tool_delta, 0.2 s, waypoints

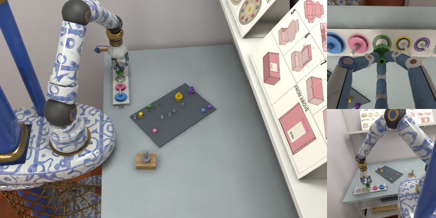R -210 1132 1232, 0 100 0, 40 0 92, 10, tips 0 -13 146, 12 7 146, -11 6 146. Base. Camera 1220, 0 76 65, 100 0 0

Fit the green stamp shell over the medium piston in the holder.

R500500521500500501490t500509495i487493492m512493492 B500500500
